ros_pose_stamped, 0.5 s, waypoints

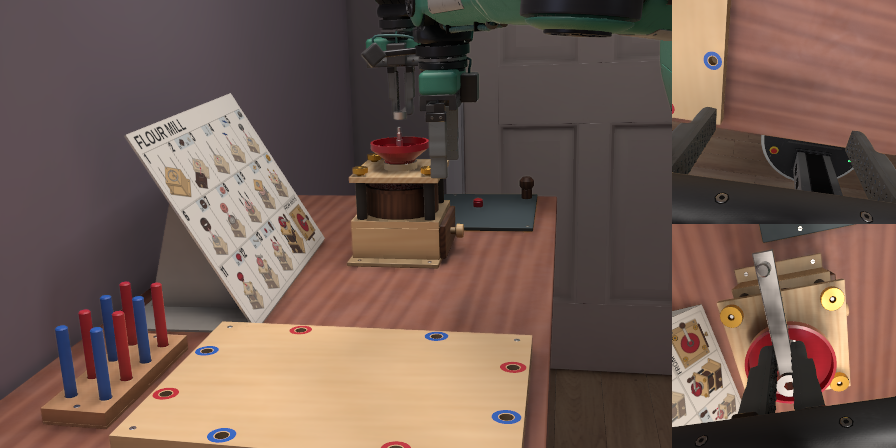R 574 -104 1048, 0 0 -100, -100 1 0, 13. L 458 249 1026, 0 0 -100, -1 -100 0, 108. Base. Camera 317 1379 1253, 24 -93 -26, -97 -24 -6
right_pose: {position: {x: 0.5738, y: -0.1044, z: 1.0476}, orientation: {x: 0.703, y: -0.711, z: 0.000, w: 0.001}}
right_gripper: {position: 0.0127}
left_pose: {position: {x: 0.4579, y: 0.2490, z: 1.0262}, orientation: {x: 1.000, y: -0.006, z: -0.001, w: 0.001}}
left_gripper: {position: 0.1079}
base: {forward: 0.0000, left: 0.0000, turn_left: 0.000}

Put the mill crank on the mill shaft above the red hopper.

right_pose: {position: {x: 0.5737, y: -0.0919, z: 1.0383}, orientation: {x: 0.703, y: -0.711, z: 0.000, w: 0.001}}
right_gripper: {position: 0.0002}
left_pose: {position: {x: 0.4579, y: 0.2492, z: 1.0262}, orientation: {x: 1.000, y: -0.006, z: -0.001, w: 0.001}}
base: {forward: 0.0001, left: 0.0000, turn_left: 0.000}
